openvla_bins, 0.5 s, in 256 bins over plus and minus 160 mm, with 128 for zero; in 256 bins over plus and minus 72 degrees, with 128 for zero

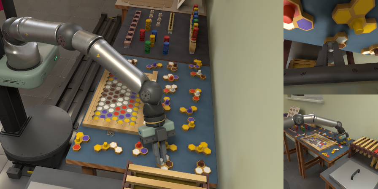R 63 212 898, 16 97 17, 93 -21 32, 11. Base. Camera 779, 6 -74 -67

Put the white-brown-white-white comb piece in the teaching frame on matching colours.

122 85 117 128 136 135 0 128 128 128
